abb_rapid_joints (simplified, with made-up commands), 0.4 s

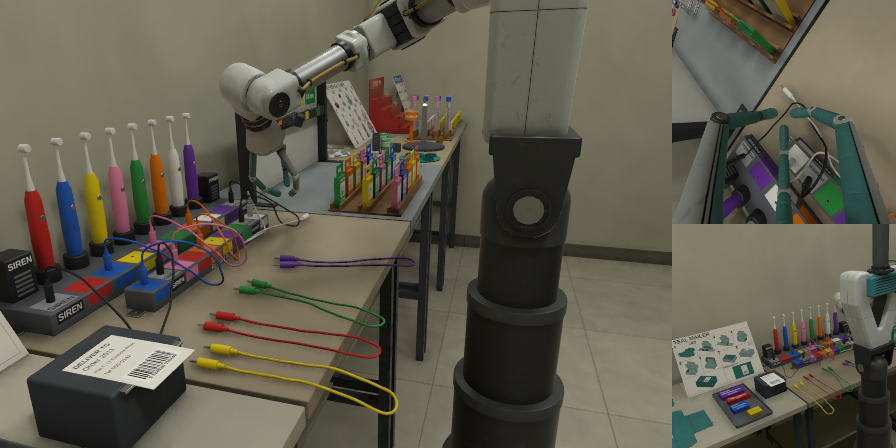R joints 75 58 -104 111 54 -99 -35, 500 -449 93, -1 -57 -82, -9 82 -56, 22, tips 0 -18 199, 15 9 200, -15 9 200. Torso joints 436. Base. Camera 45 644 391, 28 -91 -31, -96 -29 -1
MoveAbsJ [75.2,57.9,-104.0,111.0,54.2,-98.5,-35.2], v10, fine, tool0;
g_MoveTo 22.3;
Set_thumb [0.0,-17.6,199.3];
Set_index [14.8,9.0,199.6];
Set_middle [-15.3,8.9,199.7];
Set_torso [436.4];
Set_base [0.0,0.0,0.0];

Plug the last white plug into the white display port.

MoveAbsJ [73.0,55.7,-104.1,108.1,54.2,-101.6,-24.3], v50, fine, tool0;
g_MoveTo 22.4;
Set_thumb [0.0,-17.7,199.4];
Set_index [14.6,9.1,199.7];
Set_middle [-15.4,8.7,199.5];
Set_base [0.0,-0.1,0.0];
